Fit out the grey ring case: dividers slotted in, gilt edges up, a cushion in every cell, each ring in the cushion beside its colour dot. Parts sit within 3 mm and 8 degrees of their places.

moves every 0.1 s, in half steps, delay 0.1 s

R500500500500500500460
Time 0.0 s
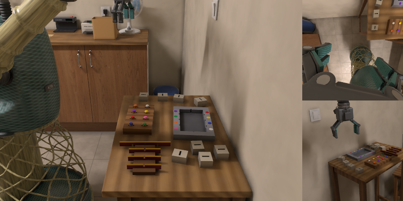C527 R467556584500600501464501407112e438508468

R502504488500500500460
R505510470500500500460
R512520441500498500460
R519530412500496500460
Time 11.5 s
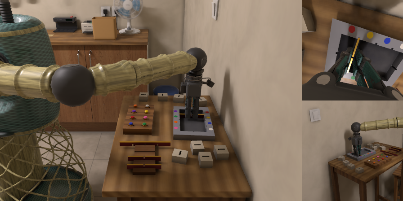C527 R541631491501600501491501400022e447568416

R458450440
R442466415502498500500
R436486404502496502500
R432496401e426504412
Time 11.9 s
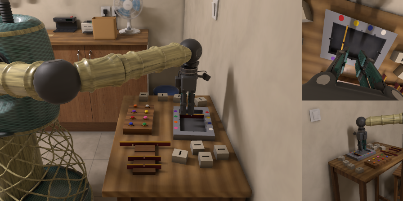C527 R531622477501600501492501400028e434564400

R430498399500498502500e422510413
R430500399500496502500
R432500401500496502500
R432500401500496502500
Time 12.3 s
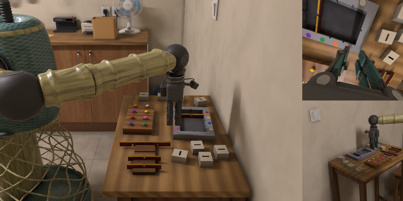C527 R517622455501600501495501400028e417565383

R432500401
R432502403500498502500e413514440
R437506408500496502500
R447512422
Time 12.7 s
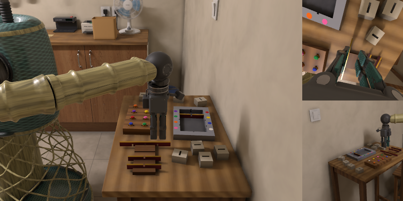C527 R502622434501600501497501400028e397567370

R458516440
R474520465
R488522486
R496514497500498500500
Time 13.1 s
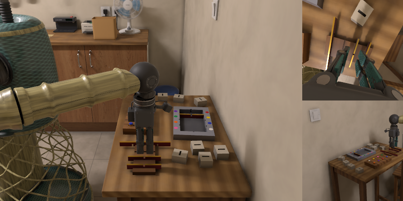C527 R494626423501600501498501400028e389570365

R500504500
hold
hold
hold
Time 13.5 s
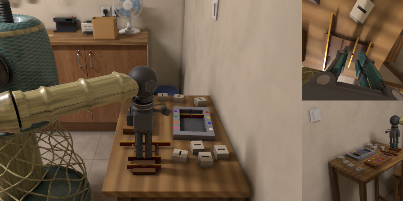C527 R494628423501600501499501400028e388570365

hold
hold
R502500502
hold
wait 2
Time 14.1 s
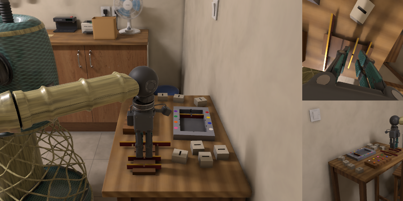C527 R494628423501600501499501400028e389570365

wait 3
R500510502
R498522500
R498524500
R500518500
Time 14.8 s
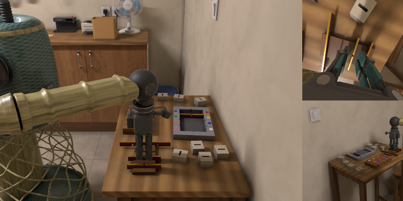C527 R494631423501600501499501400028e388571365

R500512502
hold
R500500500
R500500500500500500472
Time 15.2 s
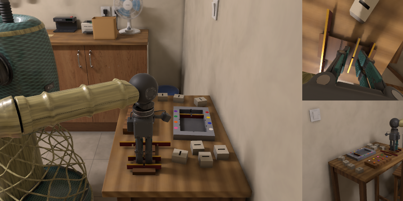C527 R494633423501600501499501400028e389572365

hold
hold
hold
hold
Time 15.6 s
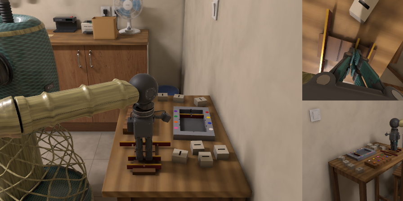C527 R494633423501600501499501400003e389572365

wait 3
R500478502
R505456507e507488505
R525442531500502500500
R549444559
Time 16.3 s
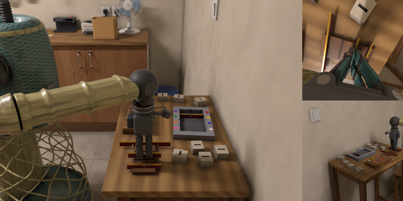C527 R495627424501600501498501400003e391569366

R566462585498502502500
R577484597498504500500
R580496601e596492565
R580500599500502498500e594502569
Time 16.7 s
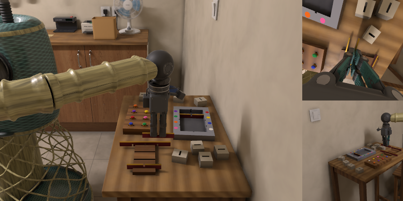C527 R510620442500600500496500400003e412564379

R580500599500504498500
R580500601500504498500
R578502599500504498500
R575506594500504498500
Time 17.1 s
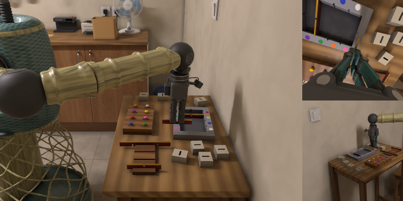C527 R527620463500600501494501400003e432564397

R563514580
R548522561500502498500
R528528535
R514528515
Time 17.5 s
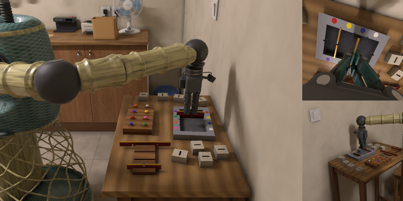C527 R540623479499600501492501400003e443565411

R504518503
hold
hold
hold
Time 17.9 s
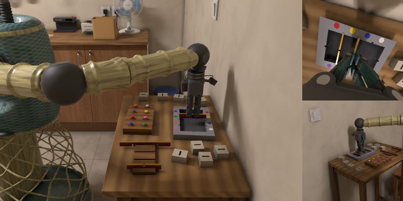C527 R541627480500600501492501400003e443567411

hold
hold
hold
R500500498
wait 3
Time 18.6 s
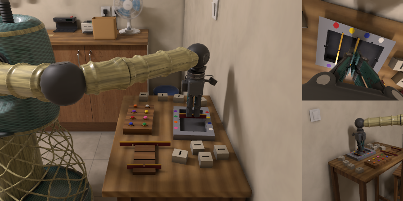C527 R541627480500600501492501400003e443567411

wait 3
R498504502
R498510502
R500514500
R500514500
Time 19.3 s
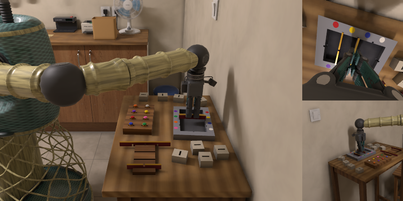C527 R541629480500600501492501400003e443568410

R500514502
R498514502
R498514500
R498514500
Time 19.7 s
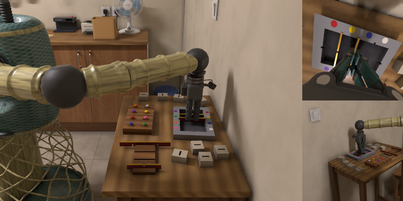C527 R541632480500600501492501400003e443569410

R498510502
R498508502
hold
hold
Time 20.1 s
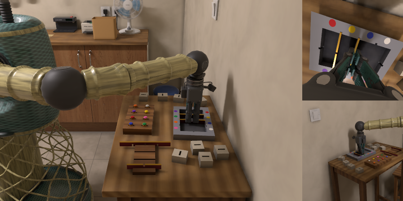C527 R541633480501600501491501400003e443570410

R500502500500500500510
R500502500500500500508
hold
R500500502
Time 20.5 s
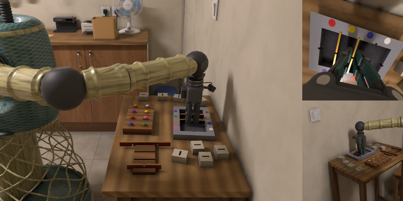C527 R541634480501600501491501400014e443570410

hold
hold
hold
R498480500500500500514
R495462493e495488495
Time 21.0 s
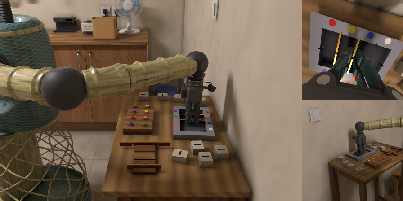C527 R541633480501600501491501400015e443569410

R479448470e477482472
R460450440
R444464415500498500500
R435484405
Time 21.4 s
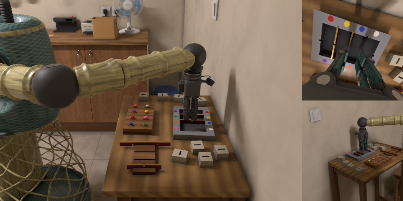C527 R534623471501600501492501400028e434565399

R434496403500496502500
R432500401
R430500401500496502500e416510424
R430500401
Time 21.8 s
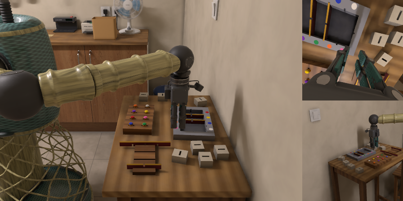C527 R520622450501600501494501400028e416565383

R432502401500498502500
R434502401500496502500
R434502403
R437504410500498502500e419516453
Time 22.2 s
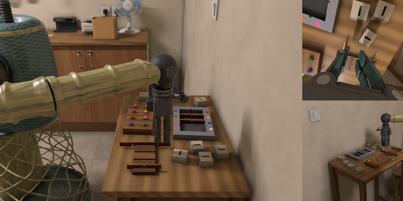C527 R505622429501600501497501400028e397567369

R448510424500498502500
R461518443
R476522465500498502500
R488520486
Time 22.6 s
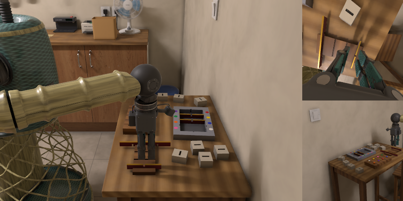C527 R494625413501600501498501400028e385570363

R496512497
hold
R500500502
hold
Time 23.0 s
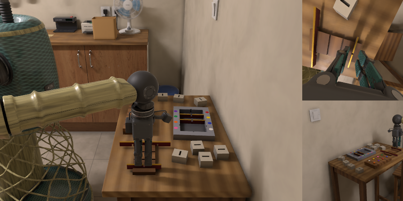C527 R493627413500600501498501400028e384571363

hold
hold
hold
R502500502
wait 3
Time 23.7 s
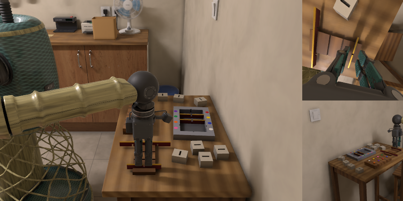C527 R494627413500600501498501400028e385571363

hold
R500498502
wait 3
R500512500
R500522500
R500524502
R502520502
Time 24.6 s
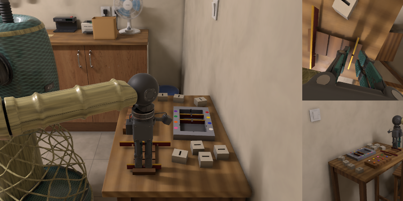C527 R494631413500600501498501400028e385572363

R500512502
R500504502
hold
R500500500500500498472
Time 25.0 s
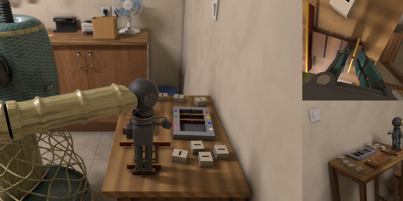C527 R494633413500600501498501400028e385573363

hold
R500498500500500500500
hold
hold
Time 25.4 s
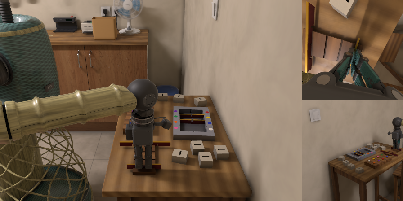C527 R494633413501600501498501400003e384573363

R500500502
hold
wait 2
R500478502
R505458507
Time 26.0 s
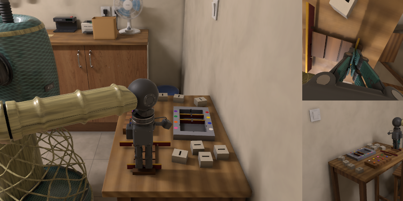C527 R494633413501600501498501400003e384572363

R523442530
R547444559500502500500e560476531
R567462583e585480545
R575484594498502500500e598486556
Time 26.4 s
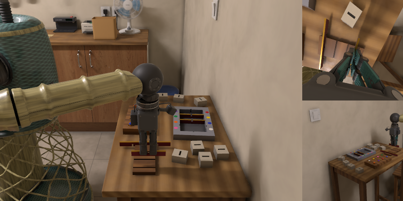C527 R501621421501600501498501400003e396567369

R579494597498504500500e599490562
R578498599500504498500
R578500599500504498500
R578502599500504498500
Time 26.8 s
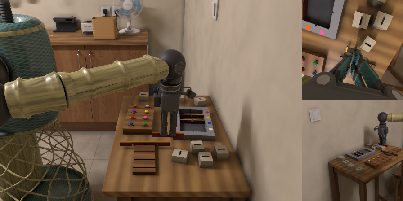C527 R518620442500600501495501400003e417565384

R578504599500504498500
R573506594500504498500
R562514578
R549524559500502498500e550518553
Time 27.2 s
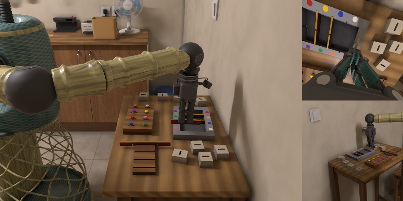C527 R534621463500600501492501400003e435564401

R529528533500502498500
R512528514
R502516502
hold
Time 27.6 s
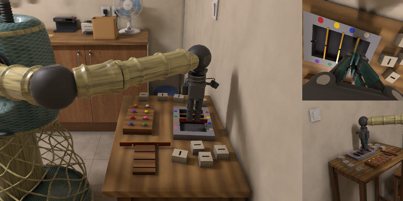C527 R540626469500600501491501400003e439567405

hold
R500500500
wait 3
R498500498
hold
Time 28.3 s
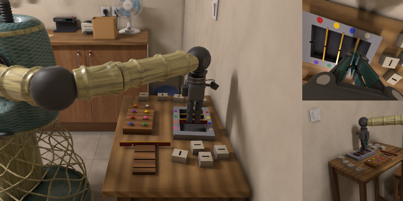C527 R540627469501600501491501400003e439568405

R500500500
hold
hold
hold
hold
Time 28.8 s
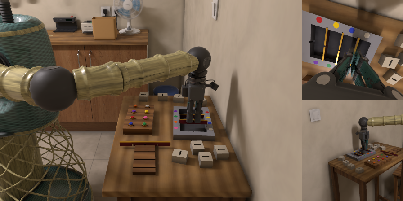C527 R540627469501600501491501400003e439568405

hold
R500504500
R498510500
R498514502
R500512502
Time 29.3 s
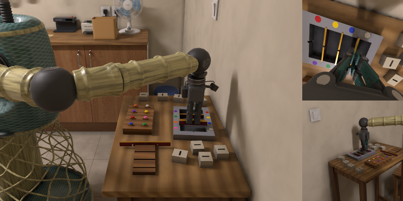C527 R540629469500600501491501400003e439568404

R500512500
R498516500
R498516500
R498514502
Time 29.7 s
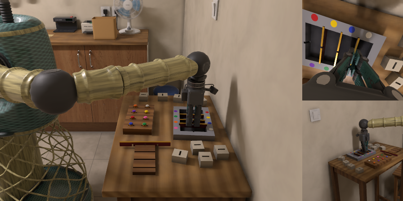C527 R540632469501600501491501400003e439570404

R498512502
R498508502
R498506500
hold
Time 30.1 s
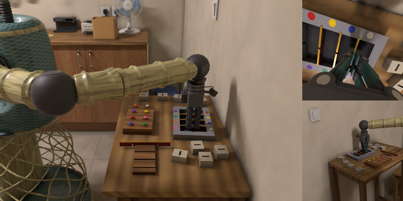C527 R540633469501600501491501400003e439570404

hold
R500502500500500500510
R500502502500500500508
hold
hold
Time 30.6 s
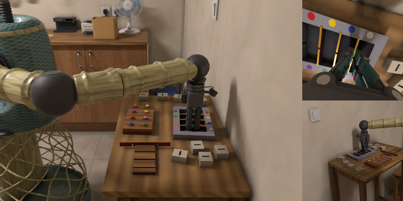C527 R540634469501600501491501400014e439571404

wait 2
R500500500
R500496500500500500514
R498482500
R492466497
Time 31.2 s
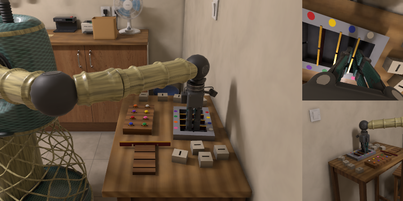C527 R540633469501600501491501400020e438570404

R471452483
R445448466500498500500
R421462452500496500500
R406484445500496502500
